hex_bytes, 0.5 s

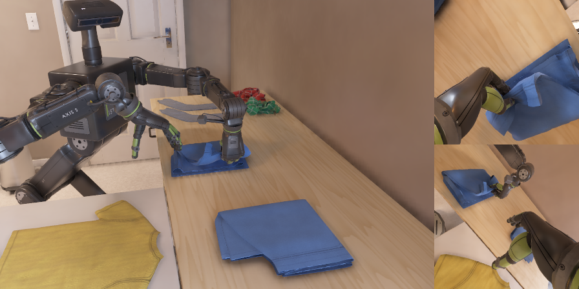R -180 438 945, 0 100 -1, 86 0 52, 96, tips 15 -12 123, 21 106 124, 4 106 125, -13 107 122, -28 104 102. L 15 588 1206, -15 64 75, -13 -77 63, 4, tips 16 -28 124, 21 -48 125, 5 -47 125, -13 -47 122, -28 -49 109. Base. Camera 1423, -1 41 91, 100 2 0

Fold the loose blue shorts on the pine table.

7FF8018018008008000008008008008008008008008008008008008008008008008047D47C2AB481C7F931B7CBB2E8C18184C18807F356D84C8005DD8047FC5E37F3800800800
